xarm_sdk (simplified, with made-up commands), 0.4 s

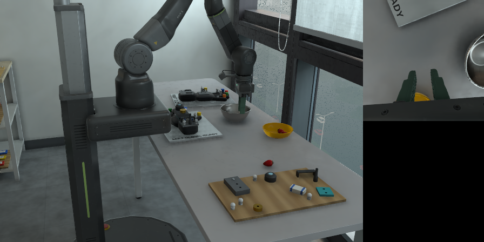R 507 2 103, 0 1 -100, 25 97 1, 24. Base. Camera -165 -1411 637, 26 90 -35, 96 -28 0
arm.set_servo_cartesian([506.7, 2.2, 103.4, 179.7, -0.1, 165.5])
arm.set_gripper_position(187)
base.move(0.0, 0.0, 0.0)

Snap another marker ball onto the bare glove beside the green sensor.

arm.set_servo_cartesian([466.8, -116.7, 99.5, 179.7, 0.0, 169.5])
base.move(0.1, -0.1, 0.0)
